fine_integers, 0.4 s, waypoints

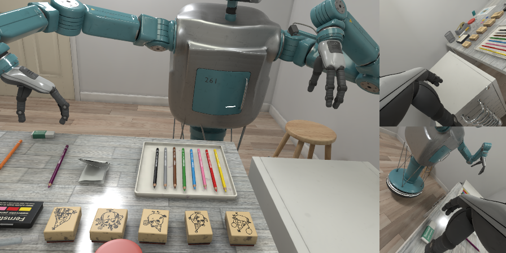R 505 -517 56, 0 0 -100, -12 99 0, 84, tips 15 -2 125, 21 99 125, 4 96 125. L 510 200 167, 0 0 -100, -100 0 0, 96, tips 15 12 123, 21 -106 124, 4 -106 125. Camera 1203 -201 380, -90 9 -42, 5 99 9
50540,-51668,5602,-1951,31346,4,8413,1495,-186,12461,2117,9856,12516,410,9597,12535,51011,19980,16699,22211,-22217,-3,9600,1518,1195,12311,2121,-10563,12425,409,-10616,12531

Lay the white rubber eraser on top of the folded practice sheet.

50215,-51925,1724,-2291,31327,8,8433,1510,-277,12447,2115,9640,12529,413,9631,12533,51008,19973,16686,22214,-22212,-2,9600,1518,1195,12311,2120,-10562,12425,409,-10615,12531
